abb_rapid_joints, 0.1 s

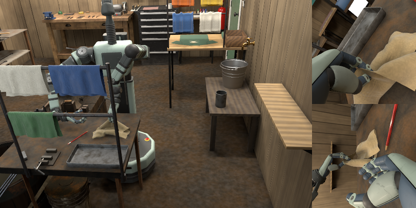R joints 54 56 56 75 -59 -54 38, 395 -198 813, -21 87 45, 65 47 -60, 39, tips 13 14 104, 18 65 105, 3 66 105, -11 66 102. L joints 114 -5 38 113 39 35 9, 468 17 799, 7 0 -100, -98 19 -7, 0, tips 13 -44 100, 22 -46 105, 3 -44 104, -10 -42 103. Torso joints 692. Base. Camera 1969 364 1724, -88 -3 -47, -1 100 -4
T_ROB_R: MoveAbsJ [53.7,56.1,55.6,75.0,-59.2,-54.4,38.4], vmax, fine, tool0;
T_ROB_R: g_MoveTo 39.3;
T_ROB_R: Set_thumb [12.6,13.7,104.1];
T_ROB_R: Set_index [18.0,65.5,105.4];
T_ROB_R: Set_middle [3.3,65.8,105.5];
T_ROB_R: Set_ring [-10.9,66.0,102.3];
T_ROB_L: MoveAbsJ [114.4,-4.5,38.1,112.9,39.1,35.3,8.9], vmax, fine, tool0;
T_ROB_L: g_MoveTo 0.0;
T_ROB_L: Set_thumb [13.2,-44.5,99.7];
T_ROB_L: Set_index [21.6,-45.9,104.9];
T_ROB_L: Set_middle [3.0,-44.3,104.0];
T_ROB_L: Set_ring [-10.3,-41.7,102.5];
Set_torso [691.6];
Set_base [0.0,0.0,0.0];

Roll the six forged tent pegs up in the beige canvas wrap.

T_ROB_R: g_MoveTo 39.6;
T_ROB_R: Set_thumb [12.5,13.8,104.1];
T_ROB_R: Set_index [18.0,64.8,105.4];
T_ROB_R: Set_middle [3.3,65.9,105.4];
T_ROB_R: Set_ring [-10.8,66.2,102.3];
T_ROB_L: MoveAbsJ [115.7,-3.4,38.4,111.0,37.5,31.3,6.1], vmax, fine, tool0;
T_ROB_L: Set_thumb [15.9,-59.5,90.8];
T_ROB_L: Set_index [16.5,-29.2,97.1];
T_ROB_L: Set_middle [3.8,-38.5,100.7];
T_ROB_L: Set_ring [-10.3,-41.5,102.5];
